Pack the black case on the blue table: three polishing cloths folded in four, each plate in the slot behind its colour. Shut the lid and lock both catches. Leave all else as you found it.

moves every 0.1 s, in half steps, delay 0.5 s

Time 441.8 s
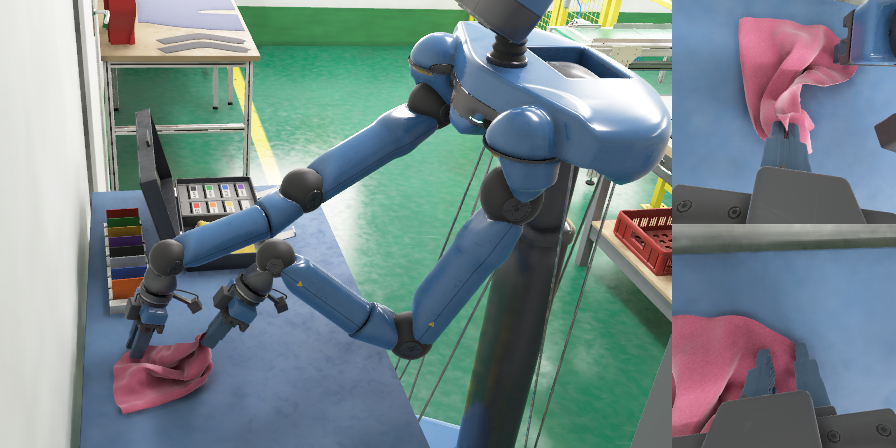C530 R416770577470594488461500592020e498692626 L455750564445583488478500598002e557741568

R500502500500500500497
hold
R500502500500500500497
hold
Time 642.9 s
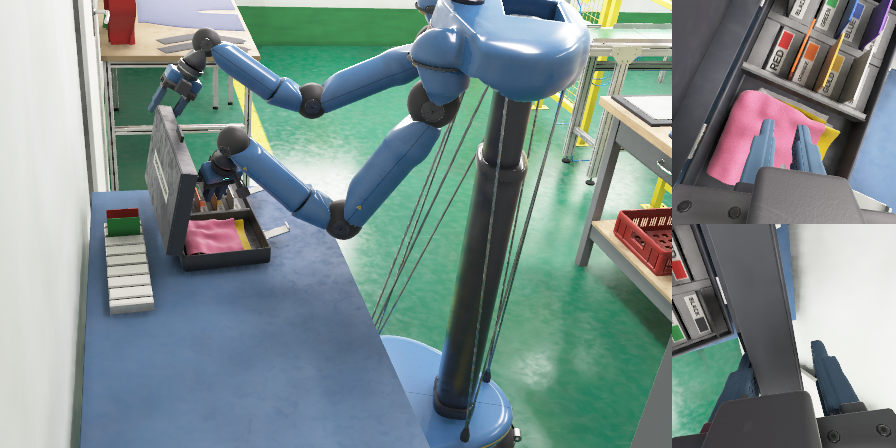C530 R400708747449585483420447474052e501695761 L441740696473587542584500554020e524731663

R502510500 L511500400500466500500
R502512500 L512500404498468500500
R500510500 L510498420498472500500
R500510502 L507498441500480500500
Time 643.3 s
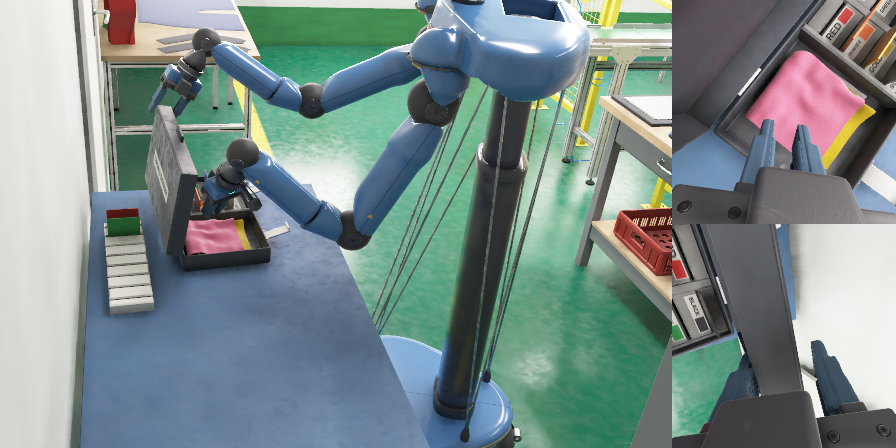C530 R400708748449585483420447474052e501695761 L443739673463587534567500574020e530734656

R504506503 L498500466500486500500
R510504503 L488500487500490498500
R517502506 L481500496500490498500
R523502509 L477500495498488500500
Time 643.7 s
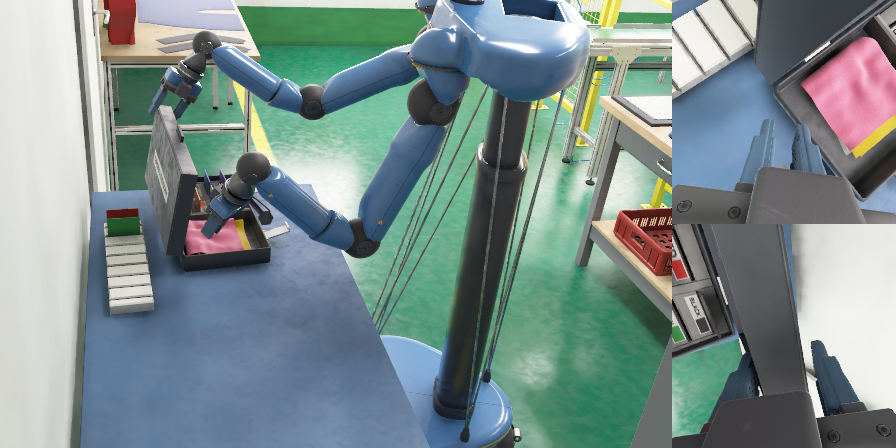C530 R400710748449585483420447474052e502696761 L445739651455586523546500589020e535736651

R532506512500500502500 L477498493498486500500
R540508513498500502500 L477498495500486502500
R544512515497500506500 L475498495500486502500
R544516515496500513500 L475498493500486500500
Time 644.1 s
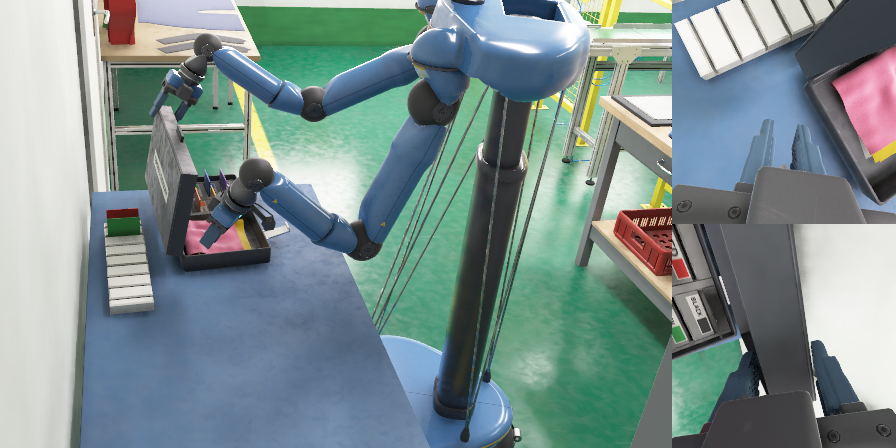C530 R401712748449585483420447474052e502697761 L445739642453587518535500594020e535735649

R544518515496500517500 L477498493500486500500
R544520515494500517500 L477500495500486500500
R542524515494500515500 L475500493500486500500
R540526515494500517500 L475500493500486500500
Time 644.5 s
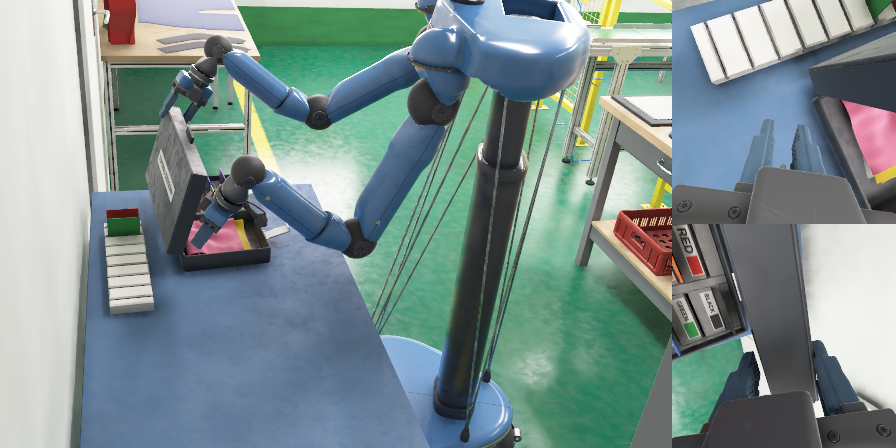C530 R409713751448583483421445474052e509707763 L439739641451587512524500597020e531734649

R538530513494500517500 L477500493500486500500
R538532513494500515500 L477498495498488500500
R536534512494500515500 L475498495498488500500
R532536512494500517500 L475500493500486500500
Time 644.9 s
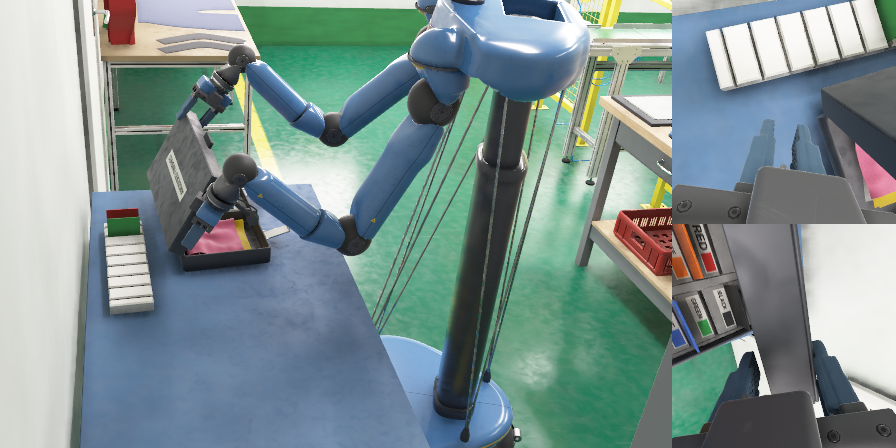C530 R418716753438576480428435476052e519718765 L434739639451587507515500599020e528733649

R530538510494500519500 L475500493500486500500
R529536508493500523500 L477500493500486500500
R529536508493500525500 L479498493500486502500
R529538508493500523500 L477498493500486502500
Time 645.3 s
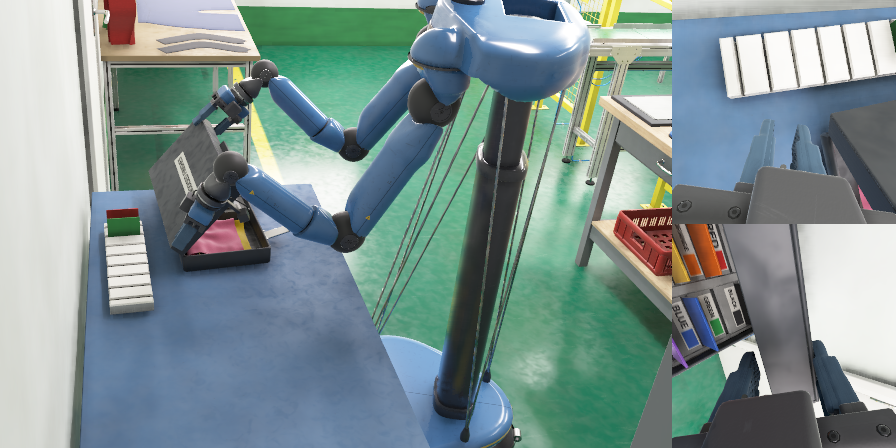C530 R427721757429566477437425480052e534729767 L429739638450587502505500600020e524731650

R525540509491500523500 L477500495500486500500
R523540509491500523500 L477500495500486500500
R519538506493500521500 L481498494500490500500
R515536504495500521500 L486498498500492500500
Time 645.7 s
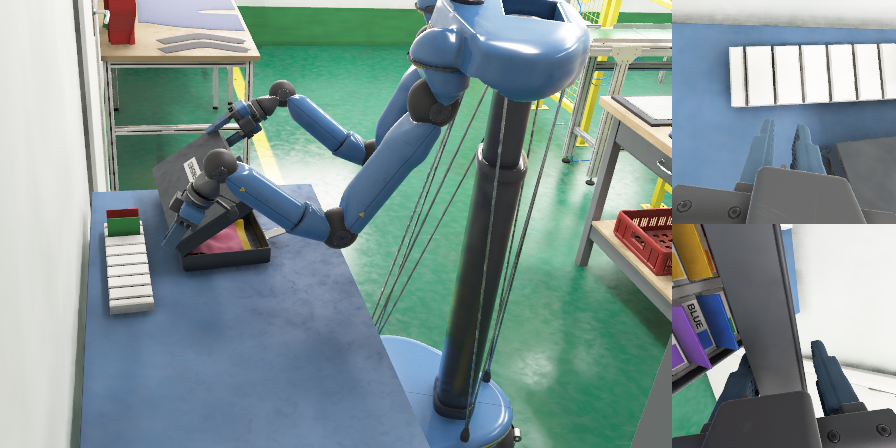C530 R434730759420553474449415483052e551737767 L423739636451587497494500600020e520729650

R513530504496500517500 L486500518
R510524503496500513500 L485502540500498500500
R506516503497500508500 L480502563500498500500
R504510503499500504500 L476500580
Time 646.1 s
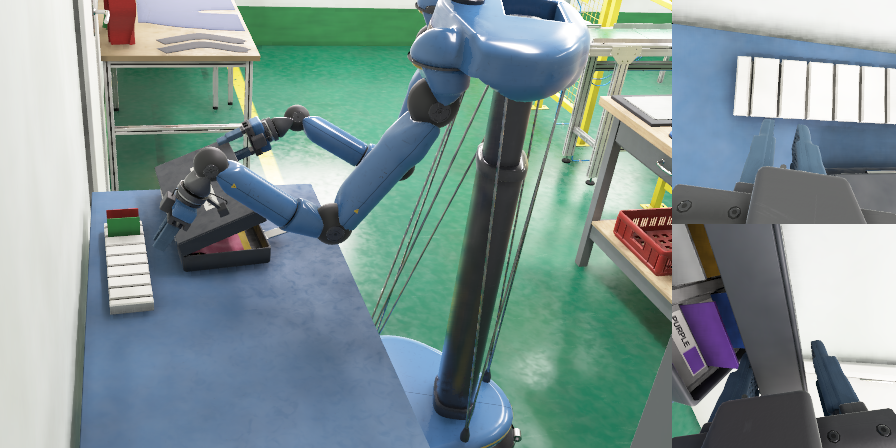C530 R440739761412536471465407489052e568741767 L418739635451587491483500599020e517726650

L473500586500498500500
L473502586500496500500
L472502584
L472500584500498502500
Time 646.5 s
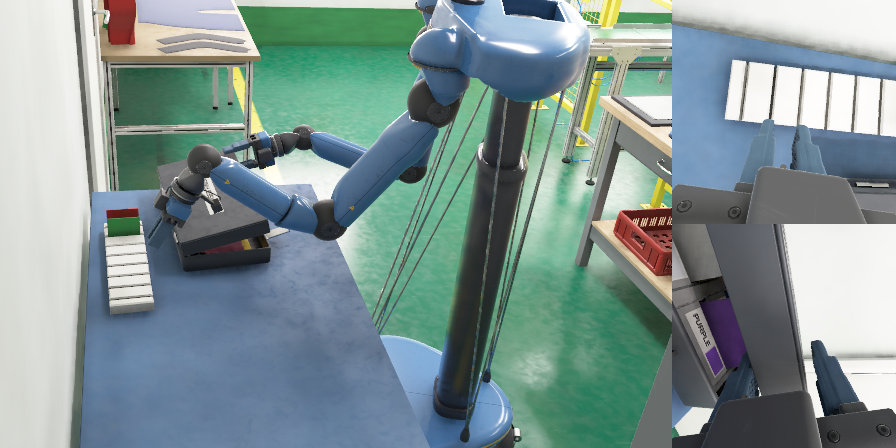C530 R443746762408523470478403493052e575741766 L414739639451587490479500598020e514725652

L472500584500498502500
L472504584500498500500
L467514575500496500500
L461524561
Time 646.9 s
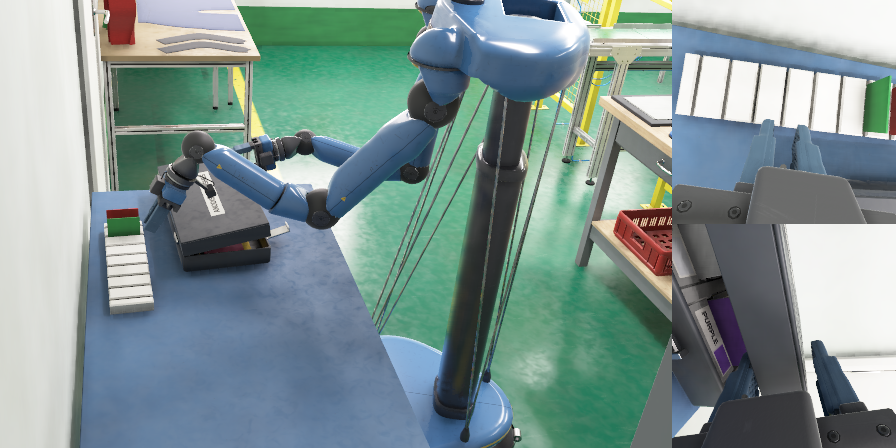C530 R444747762407521469480402493052e576741765 L408740657452587488477500597020e510722661

L463530541500498500500
L471530524
L485518510
L496504502
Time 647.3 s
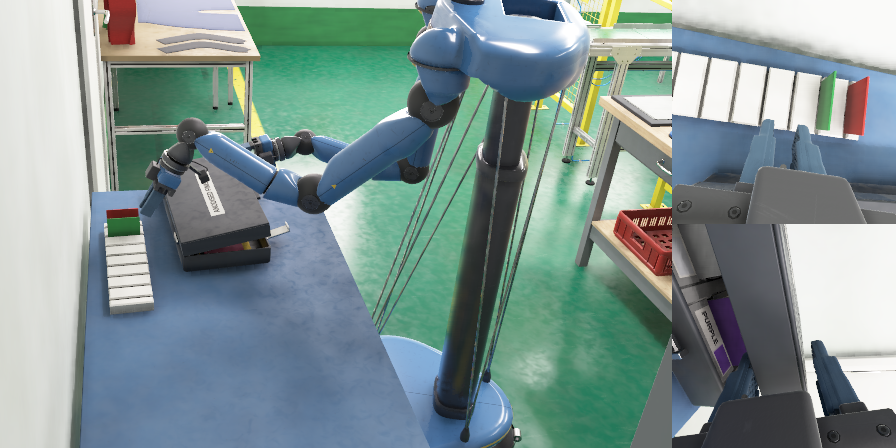C530 R444747762407521469480402493052e576741765 L402741676452587487475500597020e505716670

hold
hold
L492514497
L483530494
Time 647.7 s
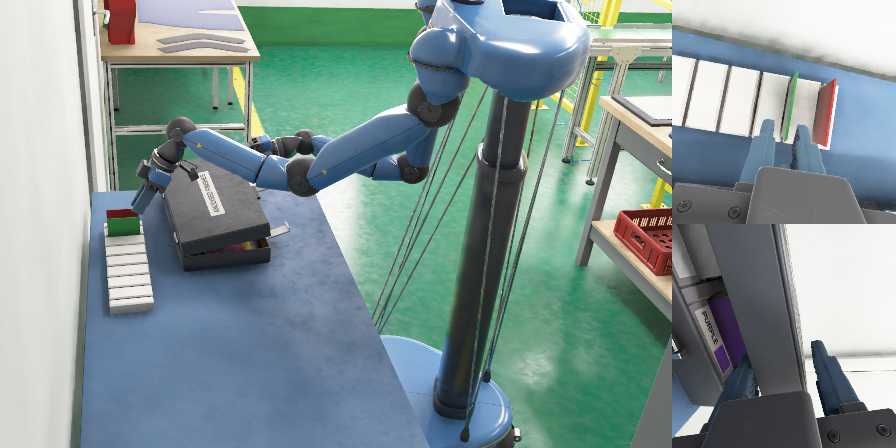C530 R444747762407522469480402493052e576741765 L394747687452587486473501596020e499709675

L479536493
L477538493
L479534495
L485530496
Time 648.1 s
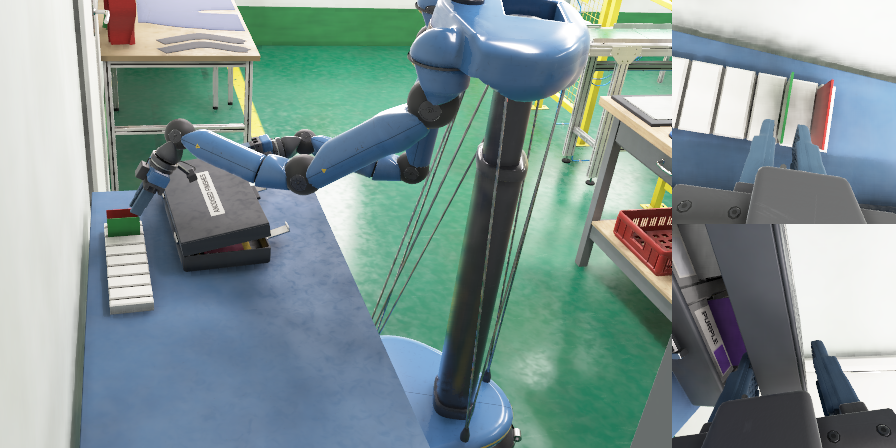C530 R444747762407521469480402493052e576741765 L393748687452587486473500596020e499709675

L494516497
L498504498
hold
hold
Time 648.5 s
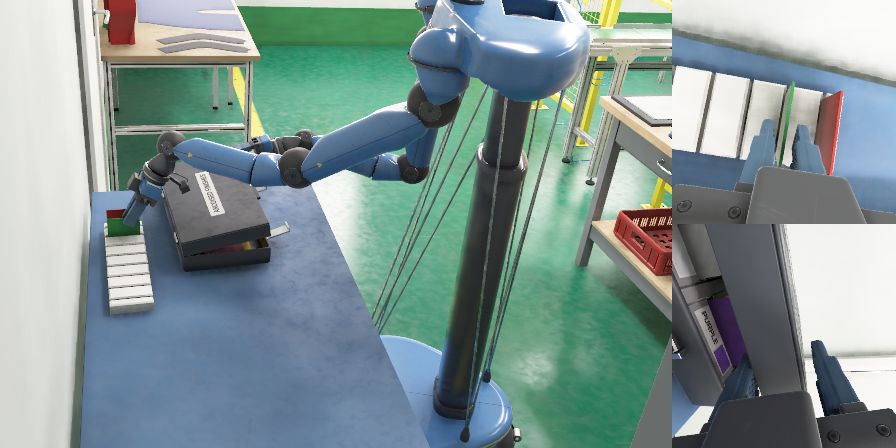C530 R444747762407522469480402493052e576741765 L389756686452587486473501596020e495704675

L500498500500500500494
hold
hold
L502500500
L502500500500500500495
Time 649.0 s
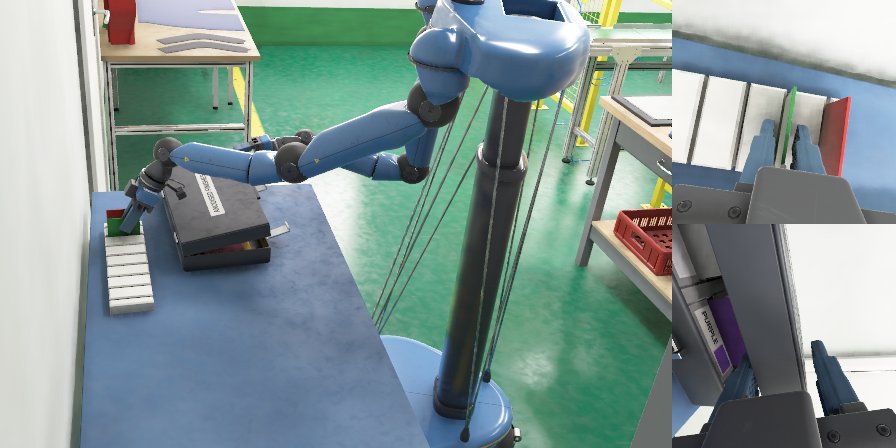C530 R444747762407521469480402493052e576741765 L387760685452587486473500596020e493701675

hold
L500500500500500500497
hold
hold
hold
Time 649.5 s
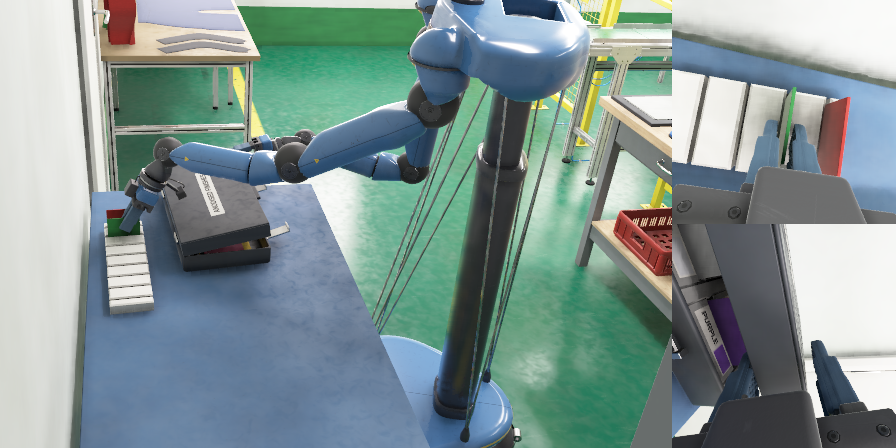C530 R444747762407522469480402493052e576741765 L387759685452587486473501596014e493701675

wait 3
L500498498
L500490498
L500482500
L500474500
L502466500
L509462493
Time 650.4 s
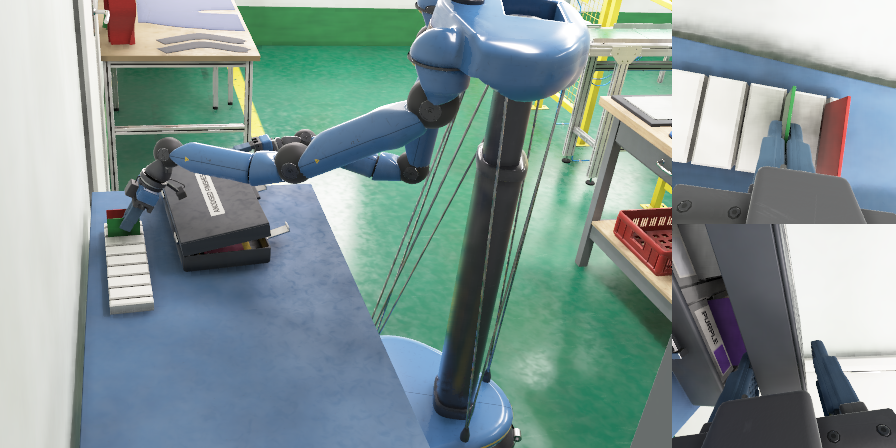C530 R444747762407521469480402493052e576741765 L387759685452587486473501596006e493701675

L520464483
L530468466
L534470447500502500500
L534480433500504500500
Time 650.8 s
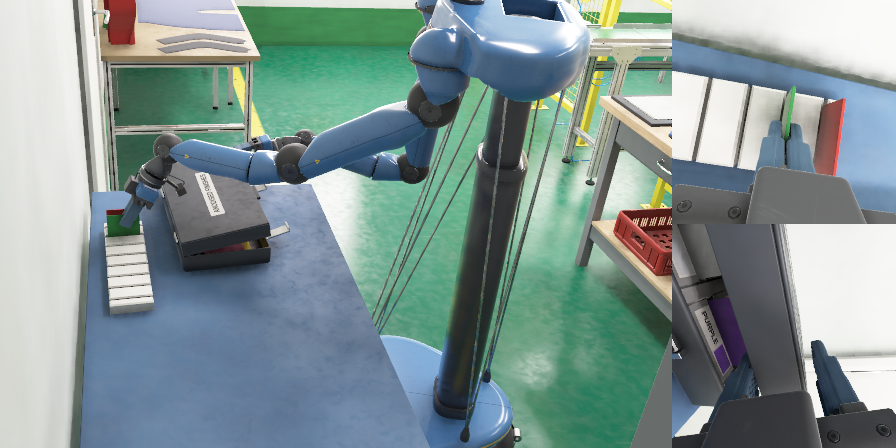C530 R444747762407522469480402493052e576741765 L387756685452587486473500596006e493702675

L533488423500504500500
L532492421500504500500
L532492421500504500500
L532492421500504500500
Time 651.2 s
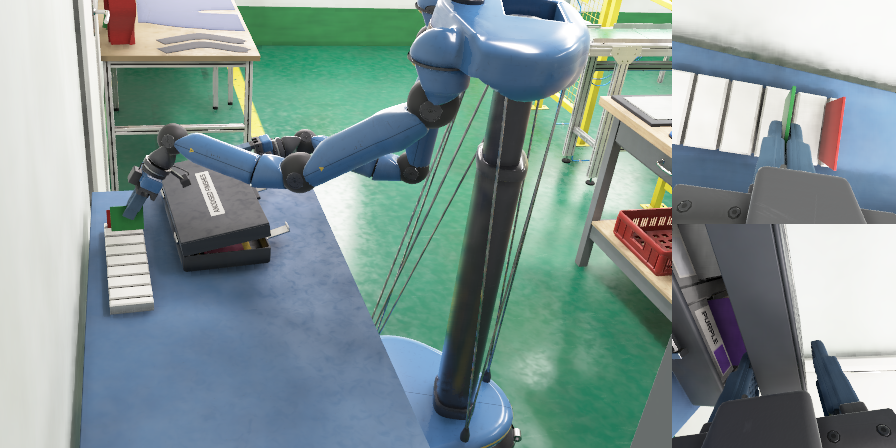C530 R444747762407521469480402493052e576741765 L391748681452587486473500596006e497708673

L531492424500504500500
L531492424
L532492421500504498500
R498496498 L532490421500504500500
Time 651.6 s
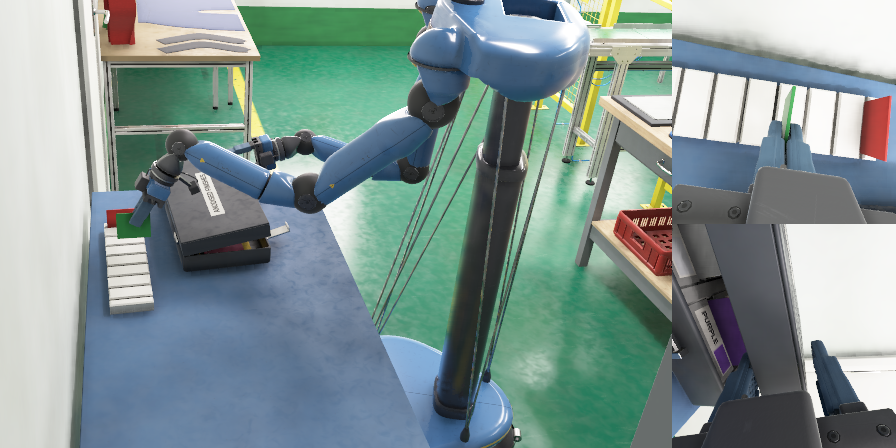C530 R444747762407522469480402493052e576741765 L399745665451586488476500597006e504716664

R498492498500500498500 L531492426500504500500
R496486497501500496500 L524492438
R494482497503500492500 L520494455500502500500
R491476495505500489500 L515498478500504500500
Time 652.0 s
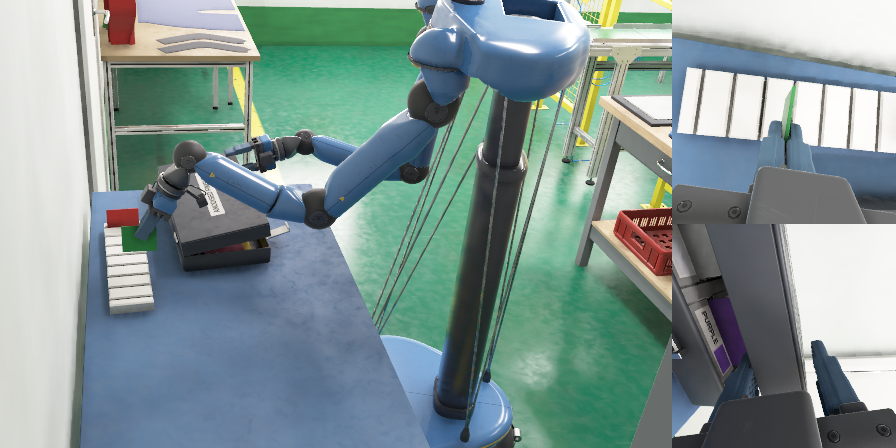C530 R444747762407522469480402493052e576741765 L407743646451587490480500598006e510722654

R489470495504500487500 L512500496500506500500
R485466494506500483500 L515498506498506500497
R481462492506500481500 L519498508498508500504
R479460493505500479500 L519498510500510498500
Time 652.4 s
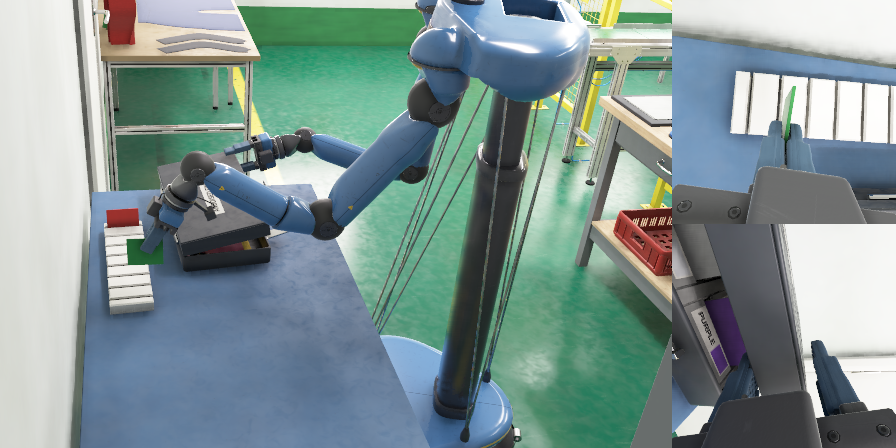C530 R443746762408523470478403493052e576741766 L412741632451587491482500598006e513724649

R477460491507500479500 L519498510502510498500
R473460491507500479500 L519498508500510500500
R470462490507500477500 L521500507500510500500
R470464490507500477500 L521500507500510500500
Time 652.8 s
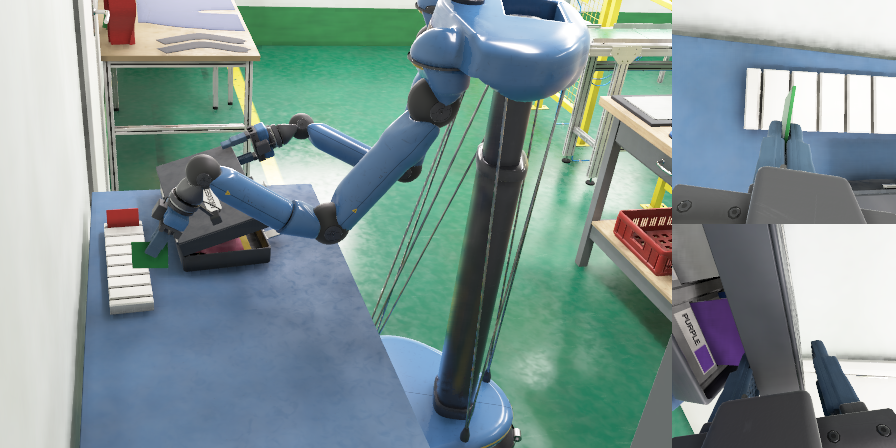C530 R441740761411534471467406489052e570741766 L416741630450586493486500599006e515725648

R468464488507500479500 L519500508500510500500
R466466488506500481500 L519500510500510500500
R464468488506500483500 L521498509500510500500
R464470488506500483500 L519498508500510500500
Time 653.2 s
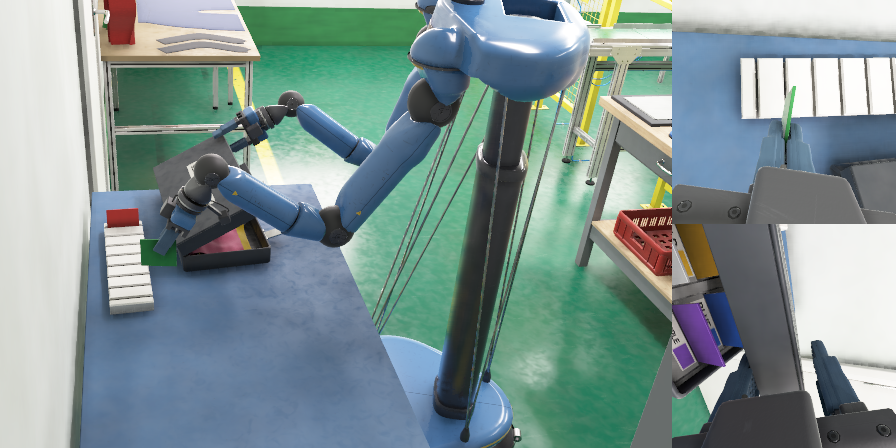C530 R437731760418550473453413485052e556738767 L420740632450587497494501600006e518727648

R462472487506500483500 L519500510500510500500
R460474487506500485500 L519500510502510500500
R460476487504500485500 L519498508500512500500
R458478485504500483500 L519500508500512498500
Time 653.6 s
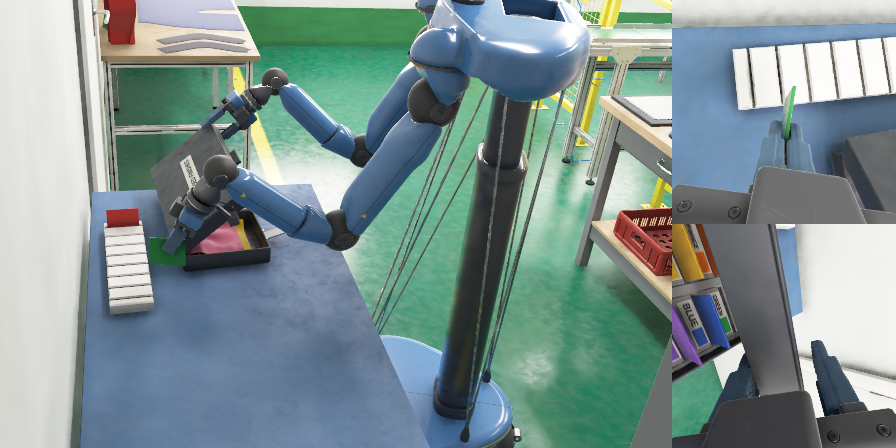C530 R430723758427564476439423480052e538731767 L425740634450587500502501600006e522729648

R456480485506500483500 L519500510500510498500
R456484485506500485500 L519500510500510500500
R456486485504500485500 L519500508500510500500
R454488486503500490500 L519500508500510500500
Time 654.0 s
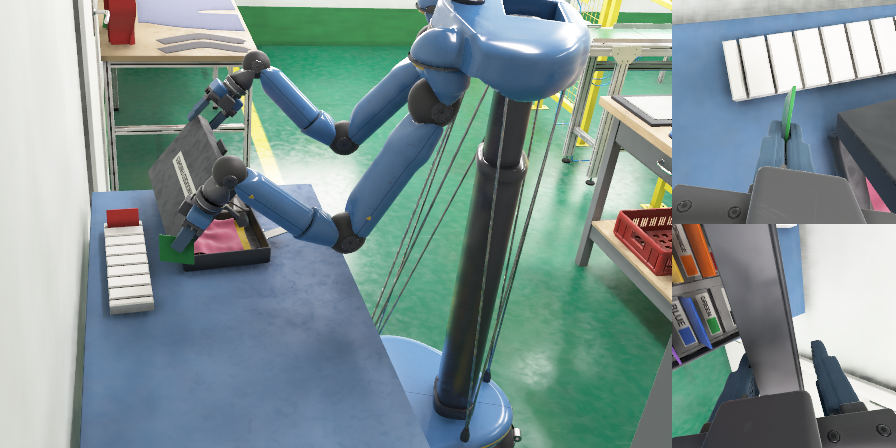C530 R422716755435573479430432477052e524721766 L430740636450586505510500600006e525731648

R452488484 L519498510500510500500
R454490484500500500500 L519498510502510500500
R456490485500500500500 L519500510502510500500
R462490489 L521498509500510500500
